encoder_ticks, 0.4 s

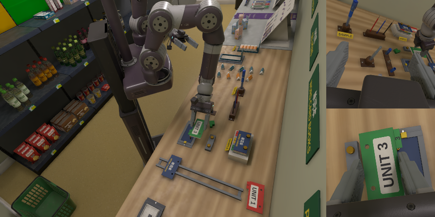R joints 20 24 58 107 -84 33 16, 184 -362 85, -37 -45 -82, -78 63 0, 53. L joints 26 13 53 128 -86 -73 5, 299 67 258, 41 -87 -29, -81 -49 33, 94. Torso joints 835. Base. Camera 11 -915 813, 4 71 -71, 96 -22 -17
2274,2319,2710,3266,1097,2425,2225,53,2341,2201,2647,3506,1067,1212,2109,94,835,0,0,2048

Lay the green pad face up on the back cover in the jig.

2224,2305,2842,3231,1038,2405,2370,45,2340,2201,2647,3506,1068,1212,2109,94,835,0,0,2048
